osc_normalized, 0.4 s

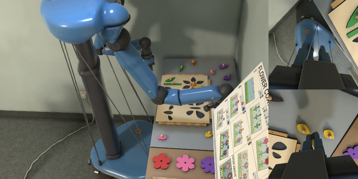R 536 -366 71, 0 0 -100, 21 -98 0, 11. L 221 160 73, 0 0 -100, 46 -89 0, 35. Base. Camera 132 -1282 1185, -1 76 -65, 99 -9 -13

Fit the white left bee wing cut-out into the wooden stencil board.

[-0.414, 0.413, 0.000, 0.003, 0.003, 0.769, 0.99, 0.000, 0.000, 0.000, 0.000, 0.000, 0.000, 0.27, 0.000, 0.000, 0.000]
